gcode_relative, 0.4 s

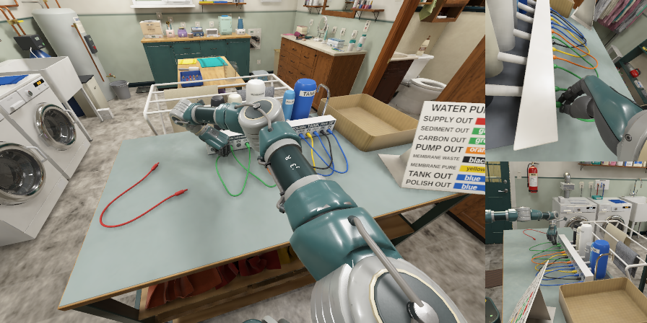R 627 -314 899, 12 -12 -99, -74 -67 -1, 1, tips 14 41 126, 26 57 127, 7 55 128, -10 41 62, -21 40 56. Base. Head -36 43. Camera 113 -48 1375, 60 -43 -68, -59 -81 0

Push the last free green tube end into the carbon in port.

G91 G1 X1.1 Y0.0 Z2.4 A0.0 B0.0 C0.0 S0.0
M100 (thumb) 0.1 6.1 -2.0
M100 (index) -0.3 -2.7 -1.3
M100 (middle) -0.2 -2.0 -1.3
M100 (ring) 0.2 1.0 -1.0
M100 (base) 0.1 0.0 0.0
